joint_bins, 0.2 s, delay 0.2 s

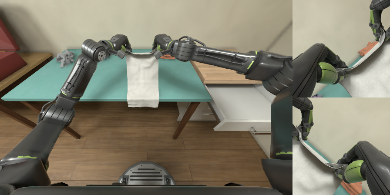R joints 103 35 -99 94 27 -34 77, 663 -46 1017, 61 28 -74, 67 32 67, 0, tips 16 38 125, 21 50 126, 4 49 126, -13 47 121, -28 90 109. L joints 61 26 -33 95 35 -54 18, 664 98 1015, 61 -28 -74, -68 31 -67, 0, tips 15 -38 125, 23 -51 126, 4 -50 127, -12 -47 122, -28 -90 109. Torso joints 282. Base. Head 0 48. Camera 102 0 1249, 67 0 -74, 0 -100 0

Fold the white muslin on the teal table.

114 124 135 118 110 134 132 0 128 128 128 128 128 128 128 128 128 128 128 128 128 128 128 123 126 127 118 126 144 122 1 128 128 128 128 128 128 128 128 128 128 128 128 128 128 128 128 128 128 128 128 128
